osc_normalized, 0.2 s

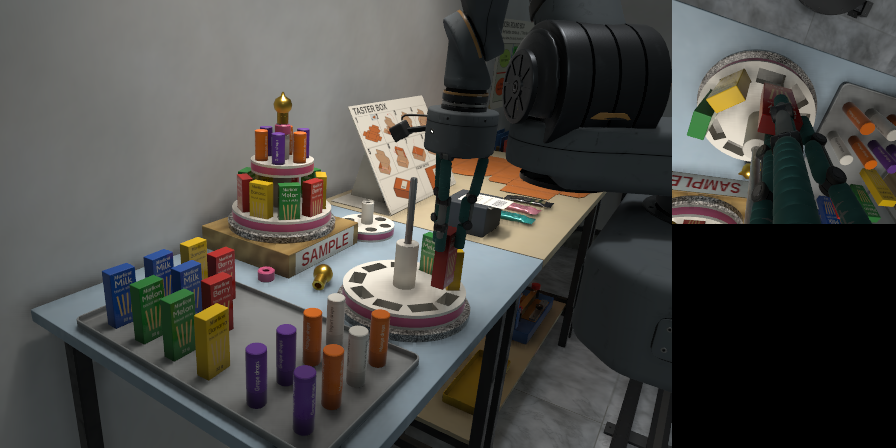R 393 -154 152, 1 1 -100, -87 49 0, 26. Base. Camera 103 573 447, 53 -77 -34, -82 -58 4

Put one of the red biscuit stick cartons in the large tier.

[-0.034, -0.043, -0.105, 0.000, 0.000, 0.000, 0.65, 0.000, 0.000, 0.000]
